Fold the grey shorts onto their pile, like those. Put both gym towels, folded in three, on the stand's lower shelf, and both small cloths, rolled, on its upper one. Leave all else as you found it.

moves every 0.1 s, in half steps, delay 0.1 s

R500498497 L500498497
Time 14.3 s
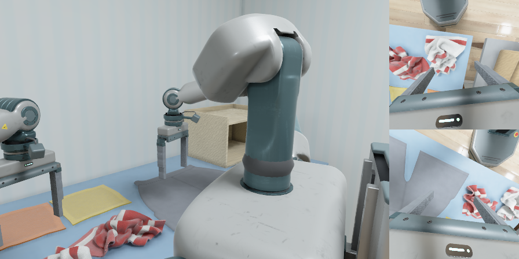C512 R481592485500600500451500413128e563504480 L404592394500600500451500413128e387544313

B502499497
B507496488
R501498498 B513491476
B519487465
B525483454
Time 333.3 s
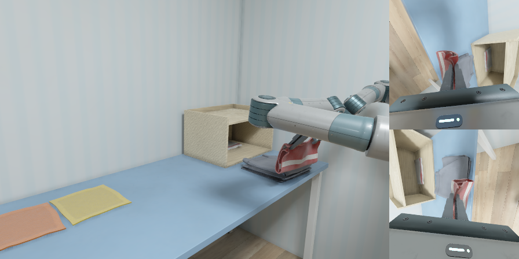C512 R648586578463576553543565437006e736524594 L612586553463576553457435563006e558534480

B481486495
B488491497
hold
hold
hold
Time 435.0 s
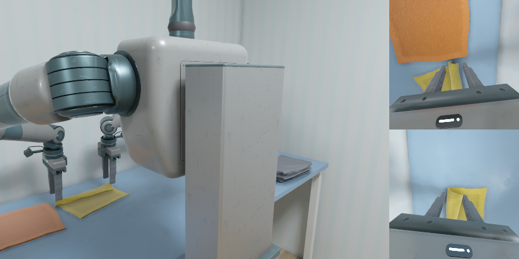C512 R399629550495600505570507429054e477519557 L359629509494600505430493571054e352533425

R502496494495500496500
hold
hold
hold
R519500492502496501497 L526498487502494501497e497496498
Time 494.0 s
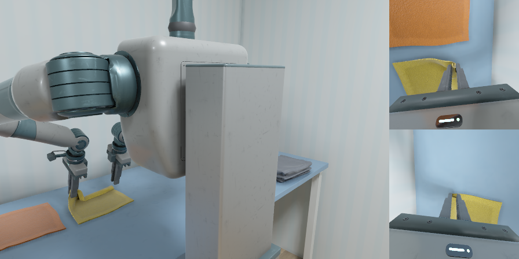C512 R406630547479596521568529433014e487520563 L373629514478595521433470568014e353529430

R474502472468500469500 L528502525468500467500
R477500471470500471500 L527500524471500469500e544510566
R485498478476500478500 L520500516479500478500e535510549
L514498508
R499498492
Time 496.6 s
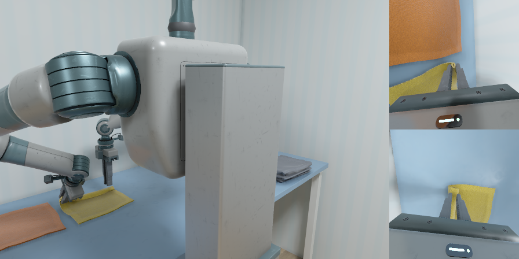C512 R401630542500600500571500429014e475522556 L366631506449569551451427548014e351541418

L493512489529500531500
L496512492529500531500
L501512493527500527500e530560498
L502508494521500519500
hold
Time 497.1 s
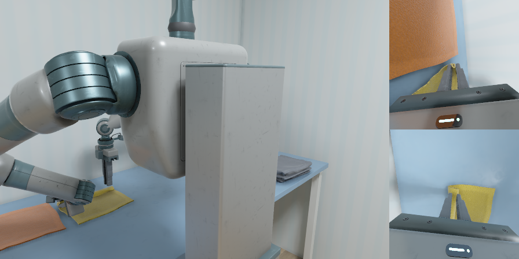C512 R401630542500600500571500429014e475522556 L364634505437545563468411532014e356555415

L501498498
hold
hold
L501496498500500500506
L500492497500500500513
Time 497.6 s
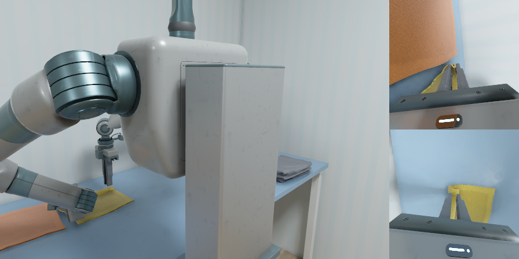C512 R401630542500600500571500429014e475522556 L364635504435539565472408527014e357558415

L500490497
L498492496497500500503
L495492496
L495492493
L492494491
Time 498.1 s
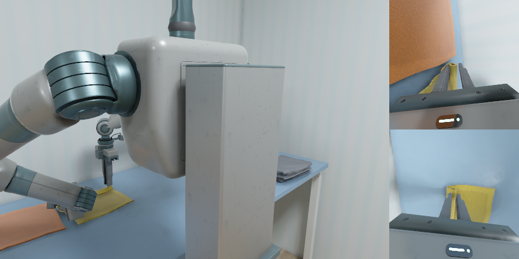C512 R401630542500600500571500429014e475522556 L364633504435539565472408528030e357557415

L490494487
L488496486
L488498486
L488498486
L488498486
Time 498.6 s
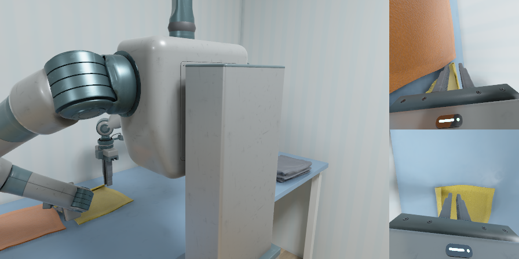C512 R401630542500600500571500429014e475522556 L361633502435539565472408528030e355555412

L488498486e492492491
L488498486e493492492
L492498488e494492495
hold
hold
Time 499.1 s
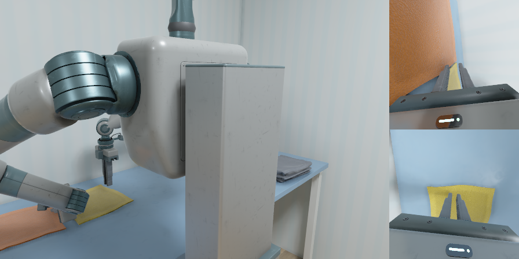C512 R401630542500600500571500429014e475522556 L359633499435540565472408528030e354554410

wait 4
L503498500
hold
hold
R503496500 L502494501
R503486500e494488495 L502484501e502486501
R503468500e494470495 L503468500e502470501
R501450498e494454495 L501450498e502452501
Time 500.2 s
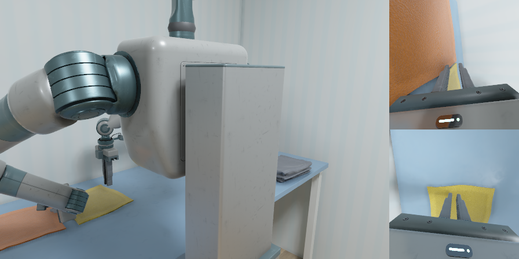C512 R401630542500600500571500429014e475521556 L358632499435539565472408528030e353554410

R502438497e495446496 L502438497e499442502
R502430497e497442498 L501428498e496436499
R503432500e497444498 L501432498e497438500
R503436500e497446498 L503436500e499440502
R501438498e495446496 L503440500e499442502
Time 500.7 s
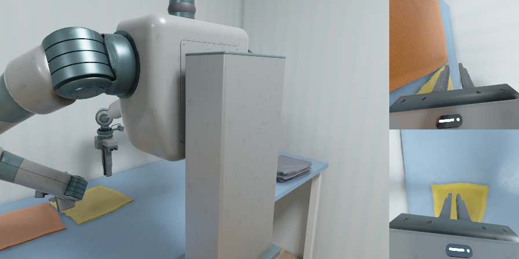C512 R401618542500600500571500429014e475509556 L358620499435539565472408528030e353542409

R501442498e495450496 L503442500e502446501
R501442498e495448496 L503442500e500444500
R501442498e495450496 L501442498e502444501
R503442500e495450496 L501444498e500444503
R503450500e494454495 L501450498e502448504
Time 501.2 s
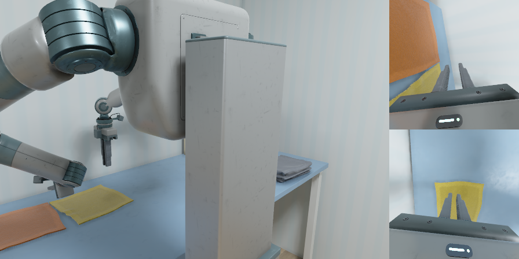C512 R401606542500600500571500429014e475497556 L359608499435540565472408528030e353530409

R503464500e492466494 L503464500e505458504
L503478500e505476504
Le503490502
hold
hold
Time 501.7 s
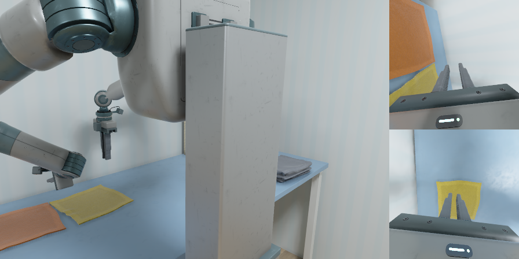C512 R401599542500600500571500429014e475490556 L359602499435540565472408528030e354523409

R509492495500500500506 L507494498490500490505
R519490489500500500512 L515492494481500479509
R524486486 L522488492473500473500
R527488483500500500506 L527488491468500469504e476434511
R525486484 L527486491468500469500e478430515
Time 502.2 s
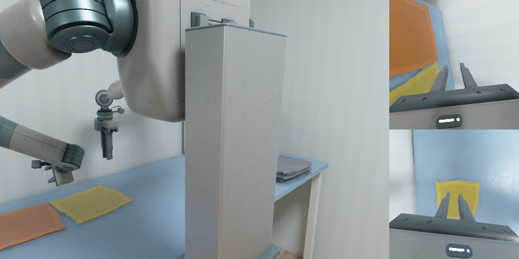C512 R403598541500600500571500429026e476489557 L360601498439550561465414536039e351518409

R527488486501500498506 L527486491469500468505e479428517
R526488487 L526488490469500468500
R527488486500500500506 L527486488468500467504
R525488484 L527484488468500467500
R525488484500500500507 L530482488468500467504
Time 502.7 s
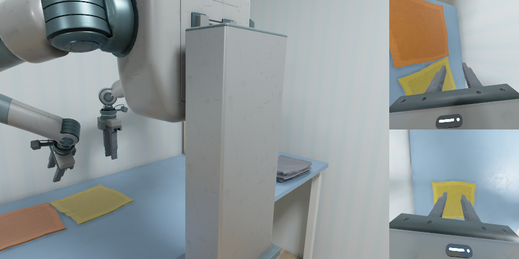C512 R408596538500600500571500429044e479487559 L365599497453575547447434553052e347505412

R527488486 L530484488467500468500
R527486486500500500506 L530484488468500469505
R525486484 L530482488468500469500e500442528
R525486484500500500506 L530482488468500467504e502444527
R525488484 L530480488468500467500
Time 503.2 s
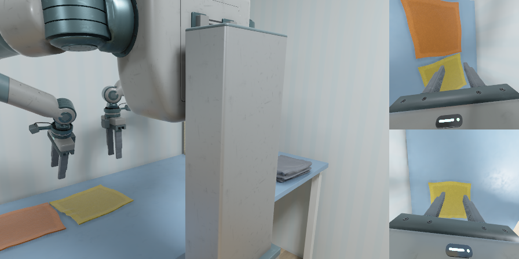C512 R413594535500600500571500429057e483485561 L371596494472592527435461565061e346492416

R525488484500500500506 L531480487468500467504
R525488484 L530478485469500468500
R524488486 L528478487471500469500
R519492489 L523484490479500478500
Re500496500
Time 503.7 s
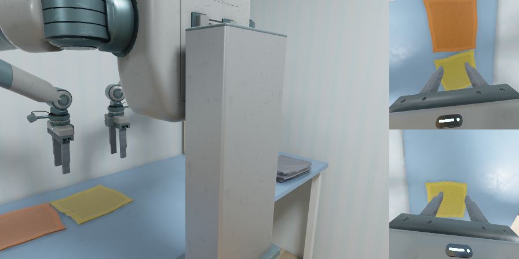C512 R417592533500600500571500429069e486483563 L376593492492599508430489570069e347485421

hold
L502498497498500499500
hold
hold
hold
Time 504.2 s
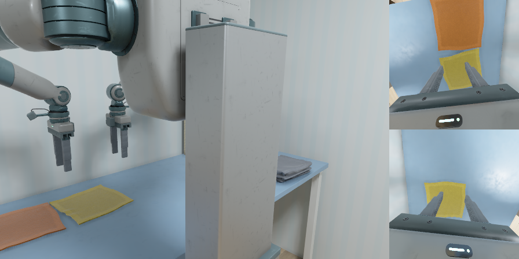C512 R419591532500600500571500429069e486482563 L378591491500600500430500571069e347484422

B502499500
B510495500
B520489500
B530483500
R500504510498500499500 B537479500
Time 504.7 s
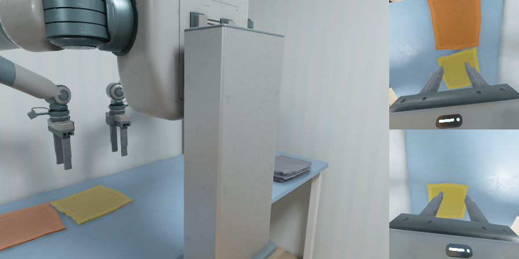C512 R417591537500600501571501429069e485482567 L376591496500600501430499571069e346484426

R502502507 B542476499
B543476499
B540477500
B535480500
B528484500
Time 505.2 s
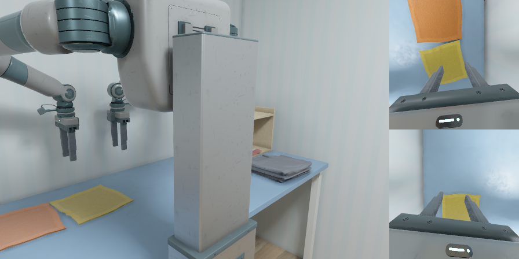C512 R410592563500600500571500429069e478482591 L369592523500600500430500571069e339484451

B519490499
B509495500
hold
hold
L501496496
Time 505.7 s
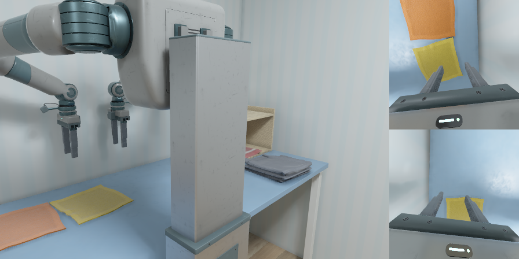C512 R408591570500600500571500429069e476481601 L367591530500600500430500571069e337484460

hold
hold
hold
hold
hold
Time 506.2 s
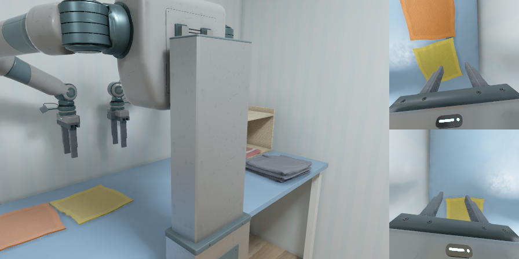C512 R408592570500600500571500429069e476482601 L367592530500600500430500571069e337484460

hold
hold
hold
hold
hold
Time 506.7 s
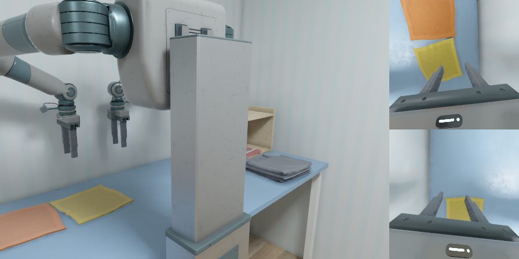C512 R408591570500600500571500429069e476482601 L367591530500600500430499571069e337484460

hold
L502500497501496498500
L501504498503492500500
L501508498504488498500
L503514500505482497500e500510497
L503518500507478495500e497512490
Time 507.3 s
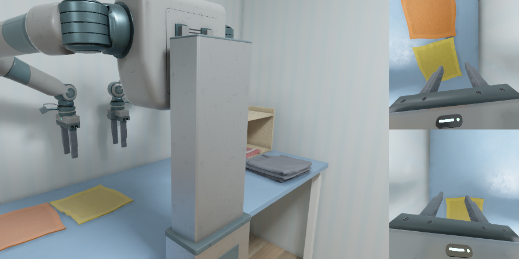C512 R408591570500600500571500429069e476482601 L367592530500600502427499569069e337485460

L503522500509472495500e497514490
L504526498512466492500e495516483
L504530498513462490500e495518483
L505532497513456487500e493518477
L505534497512452484500e495524478
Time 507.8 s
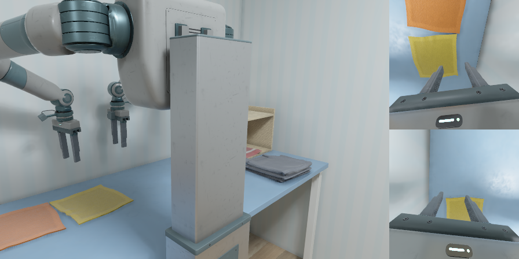C512 R408591570500600500571500429069e476482601 L367597530504600508415499552069e336487457

L507534495514448483500e494528472
L509536495513446480500e494526469
L511536493513442477500e493528467
L512536492513440474500e493526464
L514536488514436470500e493526461
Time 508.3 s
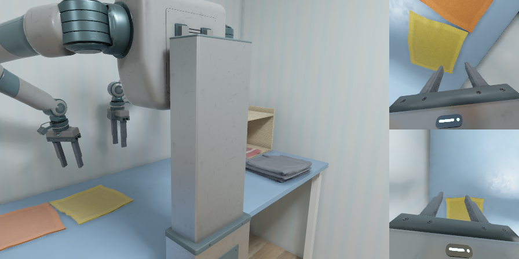C512 R408591570500600500571500429069e476482601 L369605529511597520402508518069e334491450

L515534484513434467500e494528459
L518532481512434463500e495530458
L520530478510432459500e497532456
L523526475507432457500e497528456
L525524472506432454500e496524453
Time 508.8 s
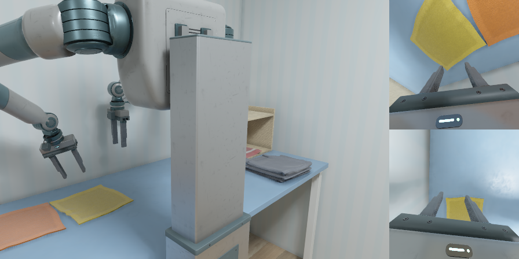C512 R408591570500600500571500429069e476482601 L371612527521591536409531474069e333497441

L528520468504434450500e498524455
L530516465504436447500e499524456
L533512462502436443500e499520456
L534506461501438442500e500518459
L535502456497442439500e502516458
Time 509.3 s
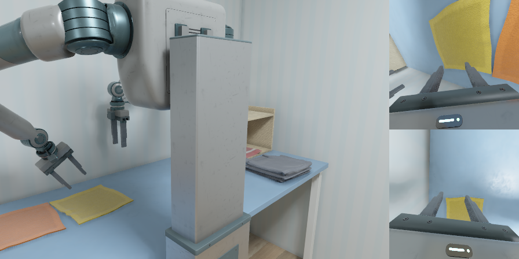C512 R408591570500600500571500429069e476482601 L376617520531580551447559439069e332503430

L537498453496446438500e502514463
L537494450494448437500e502510463
L537492450493450435500e503512464
L536486449493454435500e503510464
L536484449492458437500e503510467
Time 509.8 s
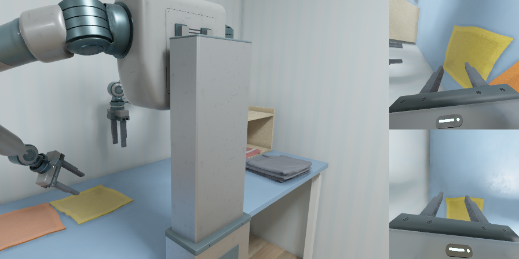C512 R408591570500600500571500429069e476482601 L383617511540566563504568427069e333507419

L536480449492462437500e503508467
L534478451490466438500e505510468
L532476451489468440500e505508468
L530476453489472443500e506510474
L526476454490476446500e504506475
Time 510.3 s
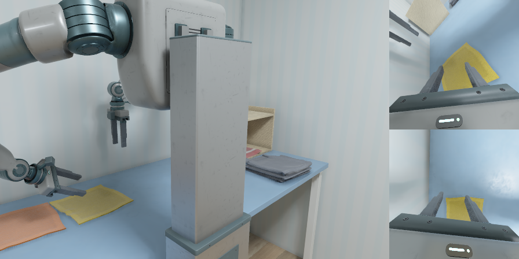C512 R408591570500600500571500429069e476482601 L389613501548551572551550430069e334509410

L525476459490478451500e505506478
L524478460491482454500e505506478
L522478463491484460500
L518478468493486464500
L515480471494490469500
